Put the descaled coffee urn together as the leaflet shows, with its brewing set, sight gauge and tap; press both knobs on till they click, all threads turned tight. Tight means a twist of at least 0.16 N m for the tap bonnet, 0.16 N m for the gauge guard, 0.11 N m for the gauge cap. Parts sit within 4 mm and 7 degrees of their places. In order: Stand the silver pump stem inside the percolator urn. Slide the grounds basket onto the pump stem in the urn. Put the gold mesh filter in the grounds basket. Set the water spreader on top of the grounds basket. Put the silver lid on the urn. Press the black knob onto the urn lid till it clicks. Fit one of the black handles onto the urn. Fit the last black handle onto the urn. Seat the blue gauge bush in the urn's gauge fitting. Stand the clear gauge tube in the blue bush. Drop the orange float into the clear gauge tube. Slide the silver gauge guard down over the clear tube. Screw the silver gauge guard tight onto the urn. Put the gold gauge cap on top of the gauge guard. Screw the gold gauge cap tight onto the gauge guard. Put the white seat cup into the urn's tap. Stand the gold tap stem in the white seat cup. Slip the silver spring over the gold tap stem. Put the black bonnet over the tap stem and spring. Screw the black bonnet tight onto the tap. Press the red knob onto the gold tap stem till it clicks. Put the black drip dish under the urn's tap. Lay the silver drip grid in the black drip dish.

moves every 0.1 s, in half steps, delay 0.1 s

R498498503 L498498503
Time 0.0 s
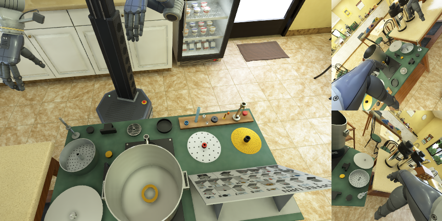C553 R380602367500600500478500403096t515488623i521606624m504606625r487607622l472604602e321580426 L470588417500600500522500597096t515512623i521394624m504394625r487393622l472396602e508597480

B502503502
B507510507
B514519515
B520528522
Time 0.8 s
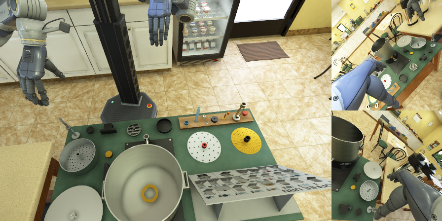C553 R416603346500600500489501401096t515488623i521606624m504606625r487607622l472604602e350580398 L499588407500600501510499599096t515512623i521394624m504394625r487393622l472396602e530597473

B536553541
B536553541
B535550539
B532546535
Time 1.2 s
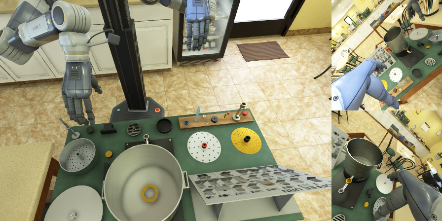C553 R451602332500600500500500400096t515488623i521606624m504606625r487607622l472604602e375580379 L526589401499600500499500600096t515512623i521394624m504394625r487393622l472396602e547597471

B528540531
B523533525
B517525519
B511516512
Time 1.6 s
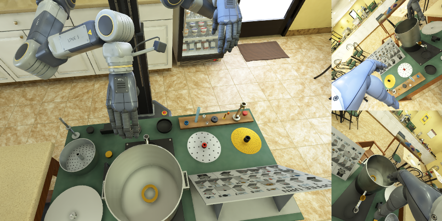C553 R480603322499600500509501400096t515488623i521606624m504606625r487607622l472604602e402580361 L549589398499600500491499600096t515512623i521394624m504394625r487393622l472396602e564596470

hold
hold
hold
hold
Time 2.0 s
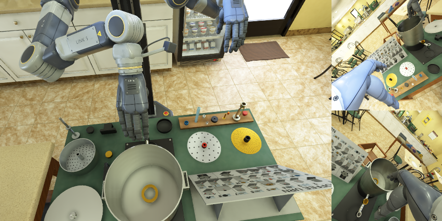C553 R483602322500600500511500401096t515488623i521606624m504606625r487607622l472604602e408580358 L552588398500600500489500599096t515512623i521394624m504394625r487393622l472396602e569596470

hold
hold
hold
hold
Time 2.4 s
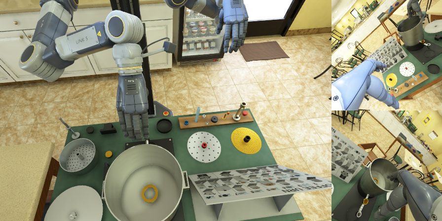C553 R484603322500600500511500401096t515488623i521606624m504606625r487607622l472604602e408580358 L553589398499600500489499599096t515512623i521394624m504394625r487393622l472396602e568597469

hold
hold
E498500
E482501
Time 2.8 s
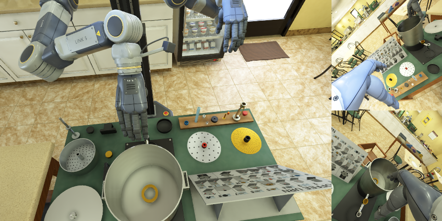C553 R484602322500600500510500401096t515488623i521606624m504606625r487607622l472604602e408580358 L552588398500600500489500599096t515512623i521394624m504394625r487393622l472396602e568597469

E452503
E418506
E392508
E381509
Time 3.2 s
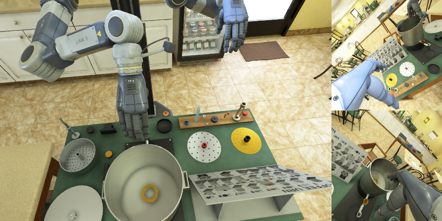C553 R484602322500600500511500401096t515488623i521606624m504606625r487607622l472604602e408580358 L552588398499600500489500599096t515512623i521394624m504394625r487393622l472396602e568597469

E388508
E412506
E447504
hold
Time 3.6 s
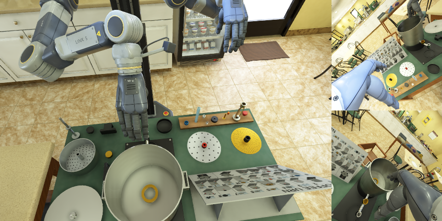C553 R484602322500600500511500401096t515488623i521606624m504606625r487607622l472604602e408580358 L552588398500600500489500599096t515512623i521394624m504394625r487393622l472396602e568597469

hold
hold
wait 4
Ri499500500m500491500r500498500
Ri497500500m500470494r500475500l501490505
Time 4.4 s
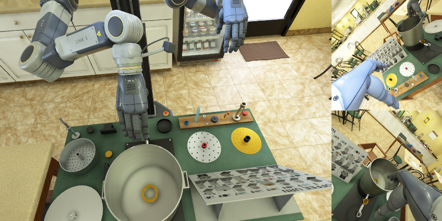C553 R484602322500600500511500401096t515488623i521606624m504606625r487607622l472604602e408580358 L552588398500600500489500599096t515512623i521394624m504394625r487393622l472396602e568597469

Ri495500500m501448474r501445484l504460505
Ri495500500m502450454r502442458l507438483
Rm502471458r502463447l506449456
Rl503477457
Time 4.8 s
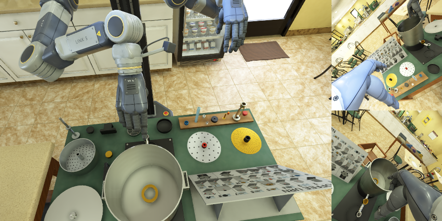C553 R484602322500600500511500401073t515488623i516605624m505547589r489544592l477549597e408580358 L552588398500600500489500599096t515512623i521394624m504394625r487393622l472396602e568597469

Rl500498475
Rm500500498r500501497l500501494
Rr500500498l501500498
Rl501500498
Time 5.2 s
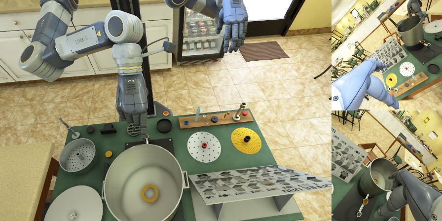C553 R484602322500600500511500401072t515488623i515605624m506544575r490540566l479538562e408580358 L552588398500600500489500599096t515512623i521394624m504394625r487393622l472396602e568597469

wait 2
Rl500501499
Rt500505502i500489502 Lt500495501i500505501m500506500r500506500l500504502
R492500503500498500500t500512502i500483502 L496502498500502500500t500489501i500512501m500512500r500512500l500509505
R483504506500496498500i500485501 L493504489500504500500t500488501i500513501m500512500r500512500
R473510511500492498500t500512500i500489500 L490510479500508500500t500487500i500511500m500512500r500512500l501506503
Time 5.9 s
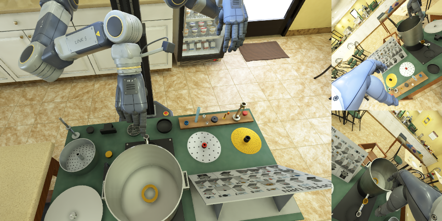C553 R483603322500600500512500401057t515496625i515592626m506544575r490540566l479539560e408580358 L552589397499600501490499600086t515504624i521404626m504403625r488402622l472402606e568597469

R458516516500488498500t500509500i500489500 L487516466500512500500t500488500i500511500m500512500r500512500l501509503e506500485
R442524520500484496500t500509499i500489500 L485522452500516500500t500488500i500511500m500512500r500512500l501510502
R427528524501480494500t500510500i500489500 L480528440498520500500t500493500i500502500m500501500r500505500l500508501
R415534527503476494500t500510500i500488500e400550536 L476536427498524500500t500501500i500501500m500501500l500504500
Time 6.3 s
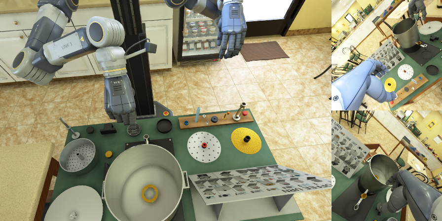C553 R473607325502600500522500402038t515508625i515578626m506544575r490540566l479539560e397586360 L550593388499600501501499600057t515489624i521418626m504417625r488417622l473414609e570597465

R408538532503474494500t500510500i500494500e392552551 L474540419498528498500t500499500i500501500m500501500r500503500l500504500
R402540534503472494500t500509500i500494500 L473542413498530498500t501483498i500511499m500507499r500503500l500503500
R400540536505470492500t500510500i500496500 L473544411498530500500t500496500i500504500m500504500
R398542535505470492500t500501499i500495499 L473542413498528500500e499512432
